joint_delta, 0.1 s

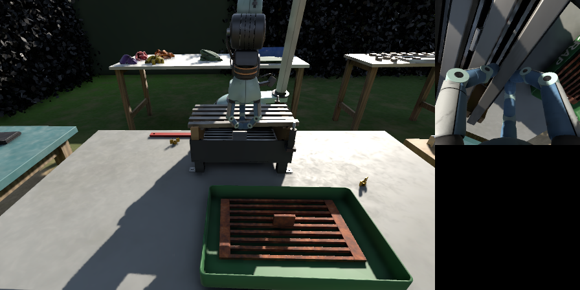R joints 13 11 102 2 64 -6, 400 -99 170, -14 2 -99, 98 -14 -14, 11, tips 0 -22 145, 6 8 141, -5 8 141. Torso joints 163. Base. Camera 996 -228 451, -86 8 -50, 10 99 -2

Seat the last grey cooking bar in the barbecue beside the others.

R502503501500495499489t500526487i483486486m517485485 B500500500
